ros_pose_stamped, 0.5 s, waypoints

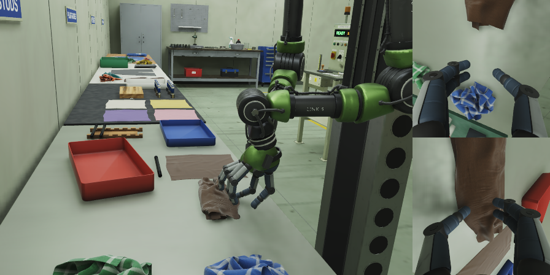R 310 -28 852, 61 -9 -78, 78 -11 62, 40, tips 0 -29 145, 12 28 147, -12 29 146. L 330 166 917, 31 0 -95, -95 0 -31, 40, tips 0 29 146, 12 -28 147, -12 -28 146. Base. Camera 609 937 1316, -21 -93 -29, -98 21 4
right_pose: {position: {x: 0.3096, y: -0.0283, z: 0.8523}, orientation: {x: 0.714, y: 0.618, z: 0.215, w: 0.249}}
right_gripper: {position: 0.0398}
right_thumb: {thumb_x: 0.0000, thumb_y: -0.0285, thumb_z: 0.1452}
right_index: {index_x: 0.0115, index_y: 0.0282, index_z: 0.1465}
right_middle: {middle_x: -0.0115, middle_y: 0.0286, middle_z: 0.1461}
left_pose: {position: {x: 0.3296, y: 0.1655, z: 0.9173}, orientation: {x: -0.698, y: 0.698, z: -0.111, w: 0.112}}
left_gripper: {position: 0.0400}
left_thumb: {thumb_x: 0.0000, thumb_y: 0.0295, thumb_z: 0.1457}
left_index: {index_x: 0.0115, index_y: -0.0277, index_z: 0.1469}
left_middle: {middle_x: -0.0115, middle_y: -0.0276, middle_z: 0.1463}
base: {forward: 0.0000, left: 0.0000, turn_left: 0.000}

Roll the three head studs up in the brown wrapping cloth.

right_pose: {position: {x: 0.2984, y: -0.0274, z: 0.8503}, orientation: {x: 0.714, y: 0.618, z: 0.214, w: 0.249}}
right_gripper: {position: 0.0472}
right_thumb: {thumb_x: 0.0000, thumb_y: -0.0351, thumb_z: 0.1470}
right_index: {index_x: 0.0115, index_y: 0.0279, index_z: 0.1466}
right_middle: {middle_x: -0.0115, middle_y: 0.0287, middle_z: 0.1461}
left_pose: {position: {x: 0.3298, y: 0.1656, z: 0.9173}, orientation: {x: -0.698, y: 0.698, z: -0.111, w: 0.112}}
left_gripper: {position: 0.0404}
left_thumb: {thumb_x: 0.0000, thumb_y: 0.0298, thumb_z: 0.1457}
left_index: {index_x: 0.0115, index_y: -0.0277, index_z: 0.1462}
left_middle: {middle_x: -0.0115, middle_y: -0.0280, middle_z: 0.1462}
base: {forward: 0.0000, left: 0.0002, turn_left: 0.000}
